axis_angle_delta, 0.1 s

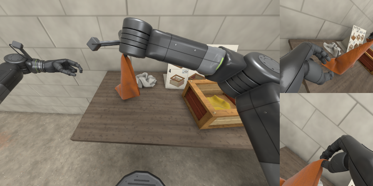R 594 96 300, 55 15 -82, 79 21 57, 0, tips 16 36 126, 23 49 125, 9 51 127, -10 43 56, -22 41 51. L 576 365 200, -27 -87 -40, -96 29 0, 27, tips 15 -26 125, 24 -68 125, 6 -68 125, -10 -40 66, -21 -39 60. Base. Head 3 35. Camera 163 7 468, 71 4 -71, 5 -100 -1

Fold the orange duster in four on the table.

right position: -1.3 -1.2 2.7; rotation: -0.07 0.04 -1.00 0.8; thumb: 0.2 2.6 -1.0; index: -0.3 -1.1 -0.5; middle: -0.4 -1.4 -0.8; ring: 0.0 0.0 0.0; little: 0.1 -0.1 0.1
left position: 0.0 0.0 0.0; thumb: 0.0 0.0 0.0; index: 0.0 0.0 0.1; middle: 0.0 0.0 0.0; ring: 0.0 -0.1 0.0; little: 0.0 0.0 0.0
base: 0.0 0.0 0.0
head: 0.1 0.0
